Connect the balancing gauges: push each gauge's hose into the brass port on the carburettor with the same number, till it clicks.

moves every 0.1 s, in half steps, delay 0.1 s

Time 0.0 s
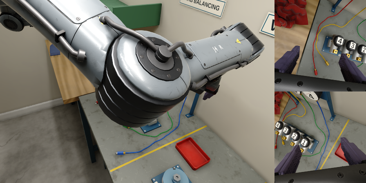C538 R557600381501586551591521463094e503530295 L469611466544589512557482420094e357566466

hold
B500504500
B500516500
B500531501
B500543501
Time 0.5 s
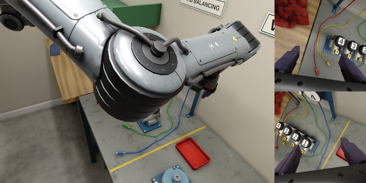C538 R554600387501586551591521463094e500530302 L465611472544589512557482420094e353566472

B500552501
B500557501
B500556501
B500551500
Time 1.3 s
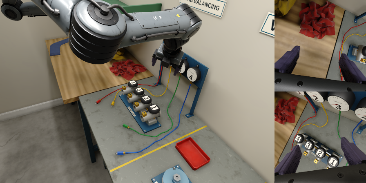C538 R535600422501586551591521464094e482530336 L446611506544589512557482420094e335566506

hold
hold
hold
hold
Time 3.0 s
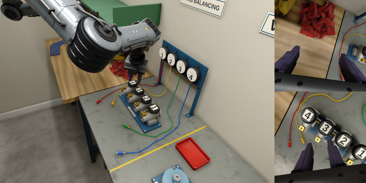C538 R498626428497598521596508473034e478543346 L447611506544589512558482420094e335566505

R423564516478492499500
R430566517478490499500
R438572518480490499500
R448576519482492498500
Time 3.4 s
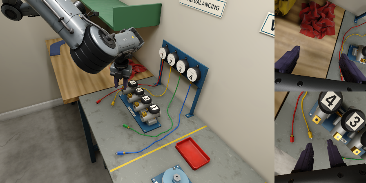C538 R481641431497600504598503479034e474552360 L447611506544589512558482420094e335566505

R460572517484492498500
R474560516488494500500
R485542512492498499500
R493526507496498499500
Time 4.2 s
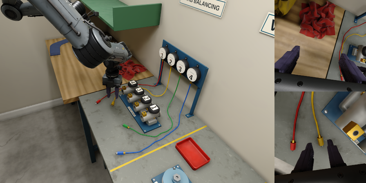C538 R473658436499600491599500484034e470557374 L447611506544589512558482420094e335566505

R500510500
R500522498
R497536496500502500500
R497544494e485510508
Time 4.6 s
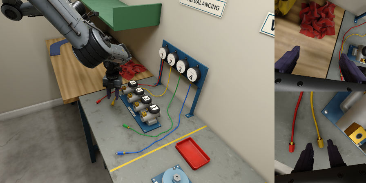C538 R473663435499600491599500484034e469558375 L447611506544589512558482420094e335566505

R499540494e485510506
R499528496
R500516500
R500510500
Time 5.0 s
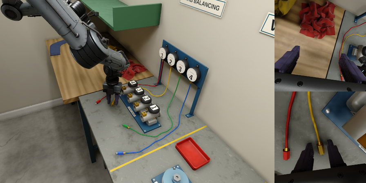C538 R473669435499600491599500483034e466559376 L447611506544589512558482420094e335566505

hold
hold
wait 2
R500500498500500502500
R502500498
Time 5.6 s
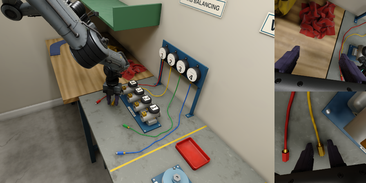C538 R473670435499600491599500484034e466559377 L447611506544589512558482420094e335566505

hold
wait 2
R500500500500500500466
hold
hold
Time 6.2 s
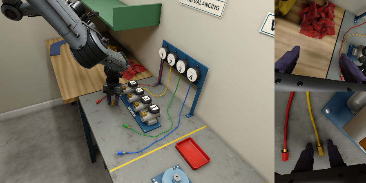C538 R473670434498600491599501484034e466559377 L447611506544589512558482420094e335566505

hold
hold
hold
hold
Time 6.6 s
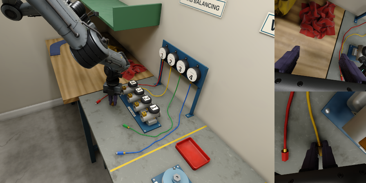C538 R473670434498600491599501484014e466559377 L447611506544589512558482420094e335566505

hold
R500492500504502497500
R500480502507504495500
R504466501513506492500
R506452503519508489500
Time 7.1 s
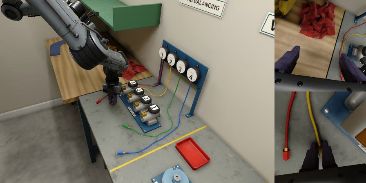C538 R473667435501600495598499482014e467558370 L447611506544589512557482420094e335566505

R506442501524510485500
R506436503528512482500
R506434501530512484500
R510434501530512484500
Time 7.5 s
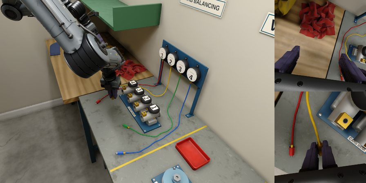C538 R474655435511599511596492474014e469555356 L447611506544589512557482420094e335566505

R514436498530512482500
R514438496530512482500
R515436494530512482500
R517436494530512482500
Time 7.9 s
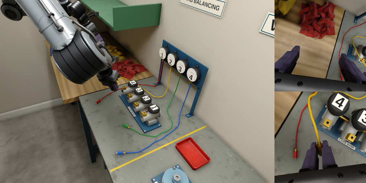C538 R477639434527590533591487461014e470545336 L447611506544589512557482420094e335566505

R521438489530512482500
R524440487530512482500
R528440482530512482500
R529444478530512482500
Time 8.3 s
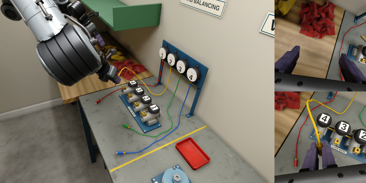C538 R482625432542576549585485450014e468538326 L447611506544589512557482420094e335566505

R535450473530512480500
R538458469530512480500
R542470464530512480500
R545484462530514482500
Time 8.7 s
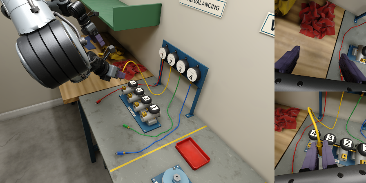C538 R489614425557557560578487439014e465535320 L447611506544589512557482420094e335566505

R546500464530514482500
R544512466530512482500
R537526471530512482500
R533538474530514482500
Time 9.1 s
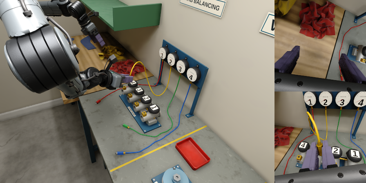C538 R499615417569534564570492429014e460541321 L447611506544589512558482420094e335566505

R528550480526512484500
R523558487523510487500
R517558492517508490500
R511556494511506492500
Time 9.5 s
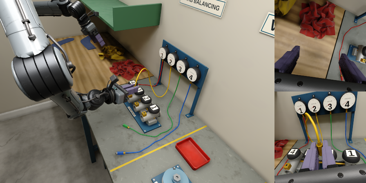C538 R505626413577513563564499423014e451556333 L447611506544589512558482420094e335566505

R509544495506504497500
R506532497502502500500
R504516497
hold
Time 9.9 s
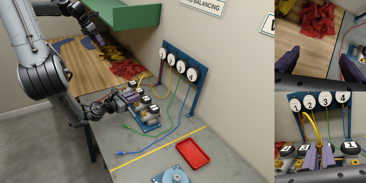C538 R506634412578508562562500422014e446562340 L447611506544589512558482420094e335566505

hold
hold
hold
R500508500
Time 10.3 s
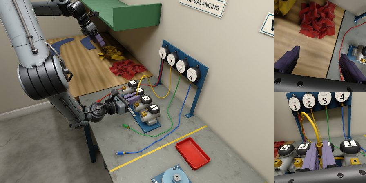C538 R507635412578509562562500421014e446562341 L447611506544589512558482420094e335566505

R502514500
R500518502
R500518502
R500516500
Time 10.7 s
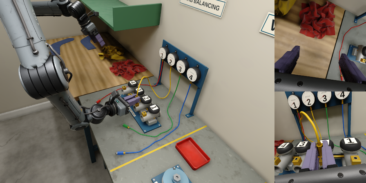C538 R507638412578508562562500422014e445563343 L447611506544589512558482420094e335566505

R500512500
R500510500
R500512500
hold
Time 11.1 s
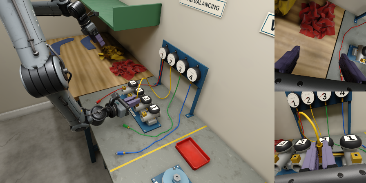C538 R507640413578508562562500422014e442566347 L447611506544589512558482420094e335566505

hold
hold
R494516499497500504500
R490524497495500507500
R483530496493500509500
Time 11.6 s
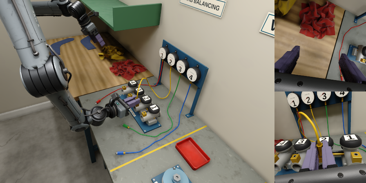C538 R507641413578508562562500421014e442566348 L447611506544589512558482420094e335566505

R479534497491500511500
R477528495
hold
hold
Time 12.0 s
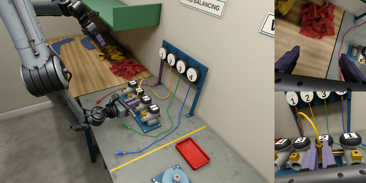C538 R507642413579509561561500421014e442566348 L448611506544589512557482420094e335566505

R483520496495498507500
R490512497497498504500
R496504499498500502500
R500498500500500500500
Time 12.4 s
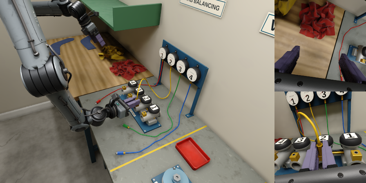C538 R507642413579509561561500421014e442566348 L447611506544589512557482420094e335566505

R500496500
hold
hold
R500500500
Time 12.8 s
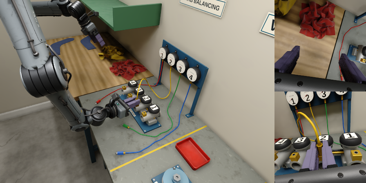C538 R507642413579509561561500421014e442566348 L447611506544589512558482420094e335566505

hold
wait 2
R500500500500500500513
hold
hold
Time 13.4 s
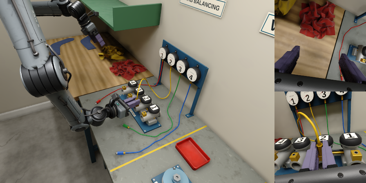C538 R507642413579509561561500421014e442566348 L447611506544589512558482420094e335566505

hold
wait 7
R498500502
hold
R500500500
